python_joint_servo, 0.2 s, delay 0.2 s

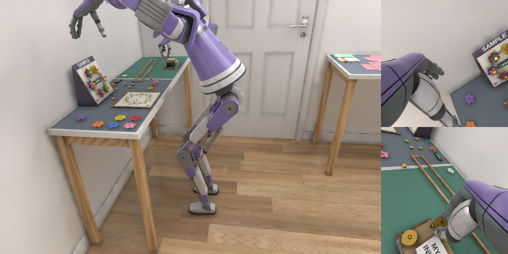R joints -14 61 51 95 102 -78 -52, 324 -497 889, -6 10 -99, 82 57 0, 9, tips 16 29 124, 15 63 126, 7 45 62, -10 42 56. L joints 45 107 17 123 101 -78 37, 399 325 1179, 0 0 -100, -100 0 0, 96, tips 15 12 123, 21 -106 124, 4 -106 125, -13 -107 122. Torso joints 408. Base. Camera -210 1368 1346, 17 -86 -48, -98 -17 -5
right.servo_j([-0.253, 1.059, 0.891, 1.663, 1.787, -1.363, -0.907])
right.gripper.move(0.009)
right.move_thumb(0.016, 0.029, 0.124)
right.move_index(0.015, 0.063, 0.126)
right.move_middle(0.007, 0.045, 0.062)
right.move_ring(-0.010, 0.042, 0.056)
left.servo_j([0.781, 1.861, 0.296, 2.149, 1.764, -1.366, 0.650])
left.gripper.move(0.096)
left.move_thumb(0.015, 0.012, 0.123)
left.move_index(0.021, -0.106, 0.124)
left.move_middle(0.004, -0.106, 0.125)
left.move_ring(-0.013, -0.107, 0.122)
torso.move(0.408)
base.move(0.000, 0.000, 0.000)

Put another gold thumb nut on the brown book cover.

right.servo_j([-0.308, 1.068, 0.909, 1.677, 1.809, -1.327, -0.914])
right.gripper.move(0.000)
right.move_thumb(0.017, 0.041, 0.121)
right.move_index(0.017, 0.052, 0.122)
